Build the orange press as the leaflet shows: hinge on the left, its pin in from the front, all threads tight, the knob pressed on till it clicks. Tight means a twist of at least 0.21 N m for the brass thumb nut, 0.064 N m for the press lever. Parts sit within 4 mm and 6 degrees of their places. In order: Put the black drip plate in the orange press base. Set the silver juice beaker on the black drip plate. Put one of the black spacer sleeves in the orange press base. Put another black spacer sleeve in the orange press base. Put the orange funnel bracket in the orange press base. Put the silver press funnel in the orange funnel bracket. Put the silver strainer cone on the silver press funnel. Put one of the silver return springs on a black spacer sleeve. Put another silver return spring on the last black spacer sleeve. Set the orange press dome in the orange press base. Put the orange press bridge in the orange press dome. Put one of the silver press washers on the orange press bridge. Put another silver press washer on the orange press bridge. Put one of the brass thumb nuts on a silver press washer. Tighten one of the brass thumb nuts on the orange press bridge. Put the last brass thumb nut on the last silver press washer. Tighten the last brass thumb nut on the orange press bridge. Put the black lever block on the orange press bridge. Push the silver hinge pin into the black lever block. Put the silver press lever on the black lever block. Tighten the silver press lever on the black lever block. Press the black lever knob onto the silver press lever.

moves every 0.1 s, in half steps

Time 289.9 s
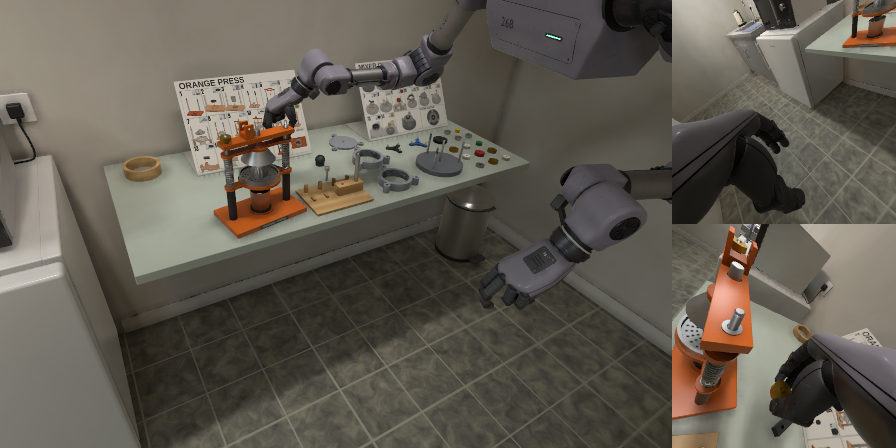C536 R468625538500600501400500491020t514527624i522562626m505562625r488542556l472540551e570580566 L588632388508598519596487525060t515491624i524416625m505416626r489460566l473463560e683573413

R500406461500476500500
R502408455499476498500
R505412450499474498500
R513426443498472499500
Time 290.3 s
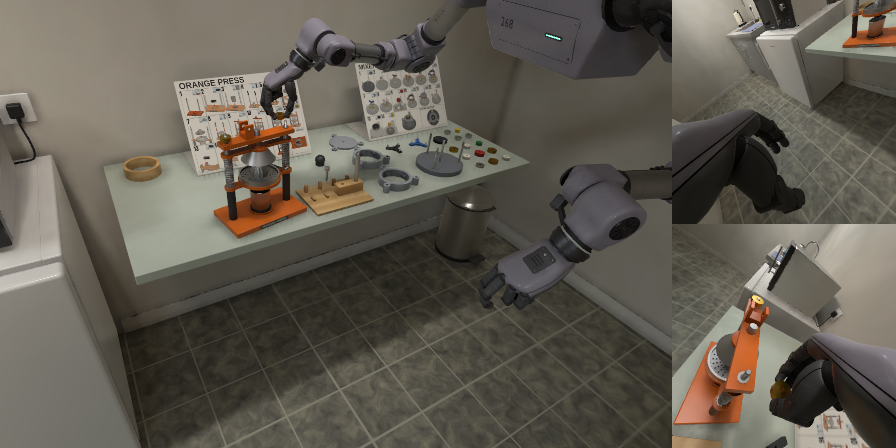C536 R469606528500600501404500472020t514527624i522562626m505562625r488542556l472540551e565573572 L588632388508598519596488525060t515491624i524416625m505416626r489460566l473463560e683573413

R521448439498472499500
R524478442498476499500
R520500456498482501500
R512506478
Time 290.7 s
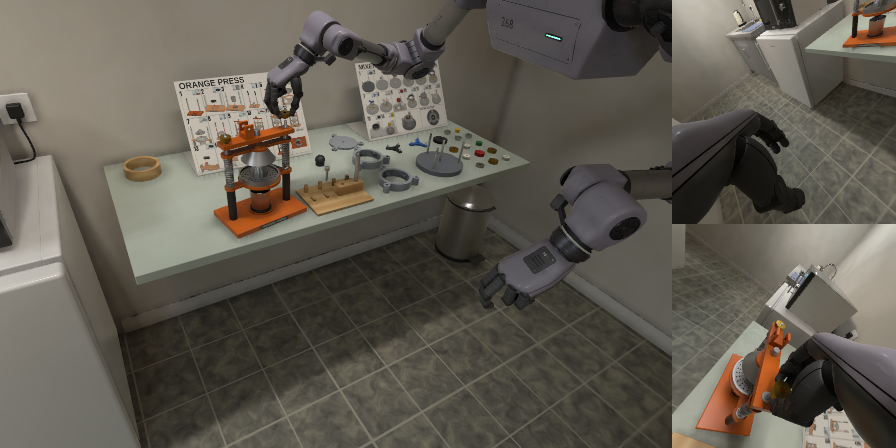C536 R474602517499600500409499458020t515527624i522562626m505562625r488542556l472540551e564576568 L588632388508598519596487525060t515491624i524416625m505416626r489460566l473463560e682573414

hold
hold
hold
R500502500498500499500
